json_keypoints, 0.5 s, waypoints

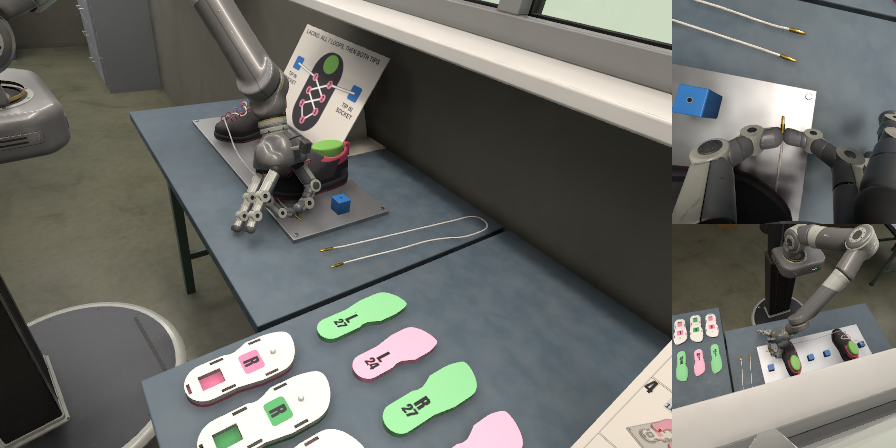R 493 -331 20, -3 -49 -87, -100 0 4, 0, tips 0 -13 158, 30 121 160, 0 8 161, -30 121 160. Base. Camera 50 -923 532, 56 59 -58, 76 -64 9
{"arm": {"points": [497.1, -271.9, 125.1, 503.0, -330.5, 20.0, 483.0, -330.5, 20.8], "thumb": [0.0, -13.3, 157.6], "index": [30.3, 121.1, 159.9], "middle": [0.0, 8.3, 160.7], "ring": [-30.3, 121.2, 160.2]}, "base": [0.0, 0.0, 0.000]}

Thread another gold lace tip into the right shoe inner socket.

{"arm": {"points": [443.8, -251.4, 146.0, 450.3, -306.1, 38.9, 430.3, -306.3, 39.6], "thumb": [0.0, -10.2, 155.6], "index": [30.3, 106.1, 170.4], "middle": [0.0, 2.3, 156.7], "ring": [-30.3, 106.0, 171.6]}}
